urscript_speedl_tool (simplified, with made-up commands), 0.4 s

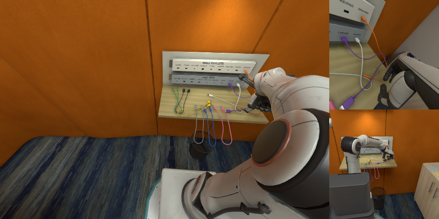R 512 488 434, 1 100 4, 92 -3 39, 3, tips 24 49 155, 25 85 157, 9 61 105, -14 57 94, -31 56 84. Base. Camera 1418, 0 74 67, 100 0 0

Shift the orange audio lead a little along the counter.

speedl(in_tool([-0.009, 0.048, 0.040, 0.03, 0.02, -0.59]), a=5)
rq_move(249)
set_thumb([0.000, 0.000, 0.000])
set_index([0.000, 0.000, 0.000])
set_middle([0.000, 0.000, 0.000])
set_ring([0.000, 0.000, 0.000])
set_little([0.000, 0.000, 0.000])
set_base([0.000, 0.000, 0.000])
